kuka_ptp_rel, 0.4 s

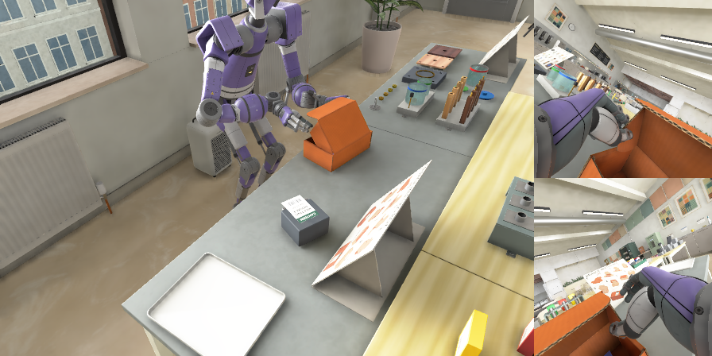R joints 69 46 -77 125 -37 -91 151, 540 -143 157, 87 31 -38, 44 -84 33, 51, tips 16 14 124, 23 83 124, 7 76 125, -10 40 64. L joints 35 12 -34 109 -67 -57 137, 574 108 130, 93 -27 -26, -35 -87 -34, 0, tips 19 -39 125, 26 -55 127, 6 -48 122, -10 -43 56. Torso joints 367. Base. Camera 1370 -1135 925, -58 53 -62, 69 72 -3

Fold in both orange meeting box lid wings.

R: PTP_REL {A1 7.09, A2 11.77, A3 3.81, A4 7.47, A5 19.90, A6 11.19, A7 -11.75}
R: GRIP(90.2)
R: SET_thumb({thumb_x -0.2, thumb_y -13.2, thumb_z 0.2})
R: SET_index({index_x -0.1, index_y 13.4, index_z 0.6})
R: SET_middle({middle_x -0.1, middle_y 15.8, middle_z 0.0})
R: SET_ring({ring_x 0.0, ring_y 0.1, ring_z 1.3})
L: SET_thumb({thumb_x -1.5, thumb_y 0.7, thumb_z -0.1})
